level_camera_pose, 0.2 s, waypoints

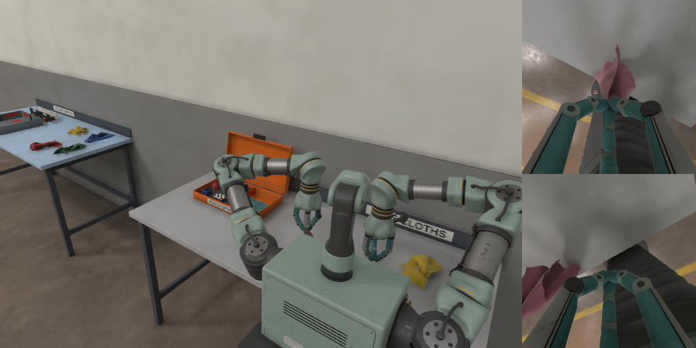R 355 691 863, 0 100 0, -13 0 -99, 0, tips 0 -8 147, 6 3 148, -6 3 147. L 161 691 1011, 0 100 0, 92 0 38, 0, tips 0 10 144, 6 -5 143, -5 -4 142. Base. Camera 966, 0 43 90, 100 -1 0
R589673466500600500487500401000t500500500i500500500m500500500 L540673503500600500592500538000t500500500i500500500m500500500 B500500500

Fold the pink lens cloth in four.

Rt500505498i494497497m506497497 Lt500490494i488508492m512507492
